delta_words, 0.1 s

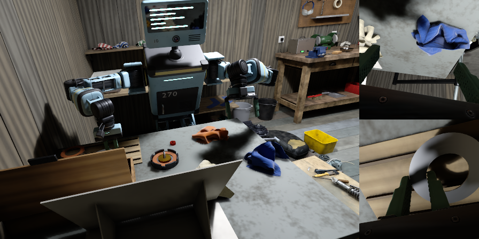R -333 504 800, 1 100 -1, -97 0 -26, 24. L 249 385 840, 3 85 -52, 100 1 7, 110. Base. Camera 558, -3 42 91, 100 7 0

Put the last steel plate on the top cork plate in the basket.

R right 38 up 9 away 9 tipaway 0 close 23 L right 0 B500500500
